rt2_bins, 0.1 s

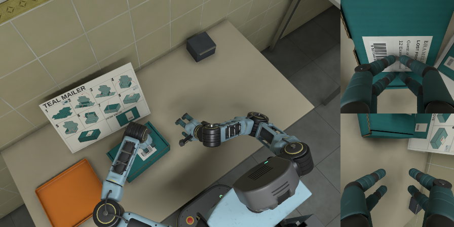R 447 -32 169, 63 6 -77, 77 6 63, 40, tips 18 -28 131, 19 29 131, -19 29 131, -19 -28 131. L 505 138 96, 7 -12 -99, 99 9 6, 5, tips 18 11 131, 19 -10 130, -19 -10 131, -19 11 131. Base. Camera 110 271 1331, 33 -23 -92, -58 -81 -1

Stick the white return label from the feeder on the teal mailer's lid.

0 128 124 129 127 129 127 163 128 128 128 128 128 128 128 128 128 128 128 128 129 128 131 128 128 128 241 128 128 128 128 128 128 128 128 128 128 128 128 128 128 128
